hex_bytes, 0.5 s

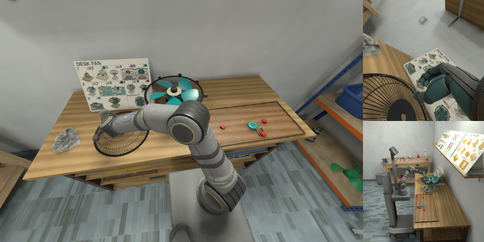R -375 490 385, -28 90 34, -56 -44 70, 23, tips 13 22 104, 20 57 105, 5 59 105. Base. Head -9 53. Camera 606, 0 79 61, 100 0 0

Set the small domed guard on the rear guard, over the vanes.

7C481388A8B080A8052E98036AB80A80194980A801948809800800800800800
